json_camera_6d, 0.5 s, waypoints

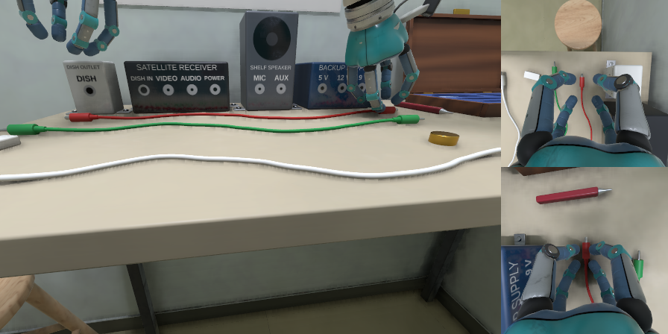R 227 -116 390, 44 72 53, -53 69 -49, 24, tips 0 -19 123, 18 0 123, 0 18 123, -18 0 123. L -245 -172 303, -45 85 29, -73 -53 43, 38, tips 0 26 123, 26 0 123, 0 -26 123, -26 0 123. Base. Head -3 23. Camera 70, 0 -92 -39
{"right": {"position": [0.227, -0.116, 0.390], "rotation": [0.721, 0.063, -0.691, -0.532, 0.689, -0.492], "gripper": 0.024, "thumb": [0.000, -0.019, 0.123], "index": [0.018, 0.000, 0.123], "middle": [0.000, 0.018, 0.123], "ring": [-0.018, 0.000, 0.123]}, "left": {"position": [-0.245, -0.172, 0.303], "rotation": [-0.516, 0.019, -0.857, -0.730, -0.533, 0.428], "gripper": 0.038, "thumb": [0.000, 0.026, 0.123], "index": [0.026, 0.000, 0.123], "middle": [0.000, -0.026, 0.123], "ring": [-0.026, 0.000, 0.123]}, "base": [0.000, 0.000, 0.000], "head": [-0.051, 0.399]}

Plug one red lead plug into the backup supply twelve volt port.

{"right": {"position": [0.227, -0.105, 0.395], "rotation": [0.723, 0.071, -0.687, -0.536, 0.685, -0.493], "gripper": 0.024, "thumb": [0.000, -0.019, 0.123], "index": [0.019, 0.000, 0.123], "middle": [0.000, 0.019, 0.123], "ring": [-0.020, 0.000, 0.123]}, "left": {"position": [-0.245, -0.171, 0.304], "rotation": [-0.516, 0.019, -0.857, -0.730, -0.533, 0.428], "gripper": 0.038, "thumb": [0.000, 0.026, 0.123], "index": [0.026, 0.000, 0.123], "middle": [0.000, -0.026, 0.124], "ring": [-0.026, 0.000, 0.123]}, "base": [-0.001, 0.000, 0.000], "head": [-0.052, 0.399]}
